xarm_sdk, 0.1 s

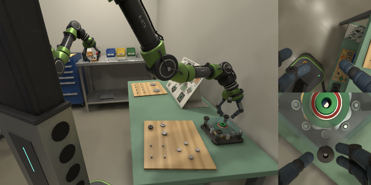R 445 -636 81, -2 1 -100, 14 99 1, 33, tips 0 -26 145, 12 25 146, -12 25 147. L 513 279 307, 18 3 -98, 66 -75 10, 57, tips 0 31 145, 12 -57 147, -12 -29 147. Base. Camera -345 -508 515, 82 40 -41, 42 -91 -3
right.set_servo_cartesian([444.6, -636.1, 80.9, 179.5, -1.0, 171.9])
right.set_gripper_position(225)
right.move_thumb(0.0, -25.6, 144.9)
right.move_index(11.5, 24.7, 146.1)
right.move_middle(-11.5, 25.1, 146.8)
left.set_servo_cartesian([512.5, 279.0, 307.2, 174.4, -8.7, 42.1])
left.set_gripper_position(386)
left.move_thumb(0.0, 31.0, 145.5)
left.move_index(11.5, -57.4, 146.9)
left.move_middle(-11.5, -29.4, 146.9)
base.move(0.0, 0.0, 0.0)

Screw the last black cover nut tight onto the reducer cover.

right.set_servo_cartesian([423.8, -595.0, 97.2, 179.6, -0.6, 170.1])
right.set_gripper_position(227)
right.move_thumb(0.0, -25.8, 145.0)
right.move_index(11.5, 24.6, 146.1)
right.move_middle(-11.5, 25.0, 147.0)
left.set_servo_cartesian([512.5, 278.8, 307.2, 174.4, -8.6, 42.1])
left.move_thumb(0.0, 31.2, 145.5)
left.move_index(11.5, -57.4, 147.0)
left.move_middle(-11.5, -29.9, 146.8)
